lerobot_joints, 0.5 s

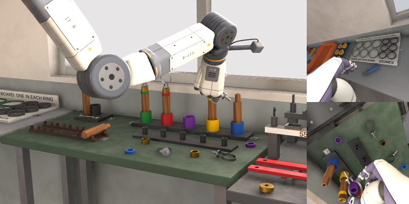R joints 1 28 73 81 35 -94 139, 300 -738 955, 86 -30 -41, -32 30 -90, 21, tips 15 22 124, 15 69 125, 7 45 63, -10 42 56, -22 42 51. L joints 56 4 -45 93 17 -103 46, 609 -5 1147, 0 0 -100, -100 0 0, 96, tips 15 12 123, 21 -106 124, 4 -106 125, -13 -107 122, -28 -104 102. Torso joints 842. Base. Camera -955 -277 1220, 95 -21 -22, -23 -97 -3
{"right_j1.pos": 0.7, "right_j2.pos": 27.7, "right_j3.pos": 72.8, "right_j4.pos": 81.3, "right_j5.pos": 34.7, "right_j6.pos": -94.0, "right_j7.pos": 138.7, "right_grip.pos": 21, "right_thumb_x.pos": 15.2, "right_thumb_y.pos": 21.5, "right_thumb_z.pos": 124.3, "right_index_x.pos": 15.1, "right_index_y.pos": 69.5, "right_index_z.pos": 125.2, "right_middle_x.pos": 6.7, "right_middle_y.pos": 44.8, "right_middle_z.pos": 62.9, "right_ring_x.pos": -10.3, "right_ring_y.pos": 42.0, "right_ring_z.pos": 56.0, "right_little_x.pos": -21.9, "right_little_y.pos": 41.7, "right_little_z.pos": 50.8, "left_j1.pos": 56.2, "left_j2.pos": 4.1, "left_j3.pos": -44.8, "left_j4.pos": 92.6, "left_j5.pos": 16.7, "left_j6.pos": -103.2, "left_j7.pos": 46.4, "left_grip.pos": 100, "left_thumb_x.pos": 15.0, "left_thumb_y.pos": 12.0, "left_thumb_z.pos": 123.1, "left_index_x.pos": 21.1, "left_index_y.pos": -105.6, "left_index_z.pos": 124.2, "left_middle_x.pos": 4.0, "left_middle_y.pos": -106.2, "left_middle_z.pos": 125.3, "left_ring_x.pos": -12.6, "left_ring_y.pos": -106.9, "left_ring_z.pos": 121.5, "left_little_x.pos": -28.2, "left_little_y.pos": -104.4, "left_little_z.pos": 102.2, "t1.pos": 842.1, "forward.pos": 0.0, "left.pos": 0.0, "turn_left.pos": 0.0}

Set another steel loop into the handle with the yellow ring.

{"right_j1.pos": 7.4, "right_j2.pos": 25.1, "right_j3.pos": 79.5, "right_j4.pos": 81.0, "right_j5.pos": 40.8, "right_j6.pos": -93.8, "right_j7.pos": 148.2, "right_grip.pos": 5, "right_thumb_x.pos": 16.1, "right_thumb_y.pos": 30.2, "right_thumb_z.pos": 122.7, "right_index_x.pos": 16.2, "right_index_y.pos": 60.6, "right_index_z.pos": 123.2, "right_middle_x.pos": 6.8, "right_middle_y.pos": 44.8, "right_middle_z.pos": 62.8, "right_ring_x.pos": -10.1, "right_ring_y.pos": 41.9, "right_ring_z.pos": 56.2, "right_little_x.pos": -21.6, "right_little_y.pos": 41.7, "right_little_z.pos": 50.7, "left_j1.pos": 56.1, "left_j2.pos": 4.1, "left_j3.pos": -44.8, "left_j4.pos": 92.6, "left_j5.pos": 16.7, "left_j6.pos": -103.1, "left_j7.pos": 46.4, "left_grip.pos": 100, "left_thumb_x.pos": 15.0, "left_thumb_y.pos": 12.0, "left_thumb_z.pos": 123.1, "left_index_x.pos": 21.1, "left_index_y.pos": -105.6, "left_index_z.pos": 124.2, "left_middle_x.pos": 4.0, "left_middle_y.pos": -106.2, "left_middle_z.pos": 125.3, "left_ring_x.pos": -12.6, "left_ring_y.pos": -106.9, "left_ring_z.pos": 121.5, "left_little_x.pos": -28.2, "left_little_y.pos": -104.4, "left_little_z.pos": 102.2, "t1.pos": 843.0, "forward.pos": 0.0, "left.pos": 0.0, "turn_left.pos": 0.0}
